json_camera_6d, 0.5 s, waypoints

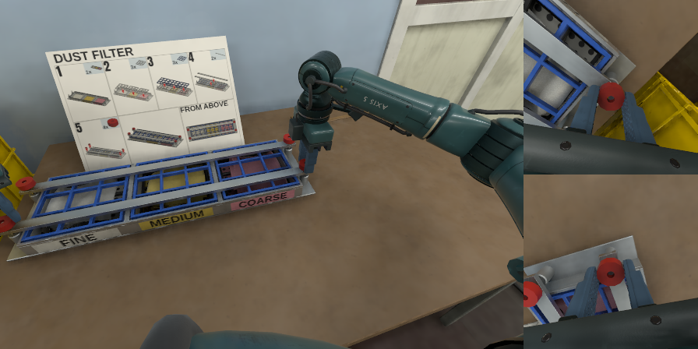R 104 -28 595, 0 73 68, 21 67 -72, 31. L -484 86 472, 0 73 68, -72 47 -50, 29. Base. Head -17 43. Camera 457, 0 -73 -68
{"right": {"position": [0.104, -0.028, 0.595], "rotation": [0.978, -0.143, 0.151, 0.208, 0.667, -0.715], "gripper": 0.031}, "left": {"position": [-0.484, 0.086, 0.472], "rotation": [0.690, 0.490, -0.533, -0.724, 0.471, -0.504], "gripper": 0.029}, "base": [0.000, 0.000, 0.000], "head": [-0.299, 0.749]}

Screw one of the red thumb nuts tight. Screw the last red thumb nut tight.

{"right": {"position": [0.104, -0.028, 0.595], "rotation": [0.997, -0.051, 0.053, 0.074, 0.680, -0.730], "gripper": 0.018}, "left": {"position": [-0.484, 0.086, 0.471], "rotation": [0.577, 0.553, -0.601, -0.817, 0.394, -0.421], "gripper": 0.018}, "base": [0.000, 0.000, 0.000], "head": [-0.299, 0.749]}
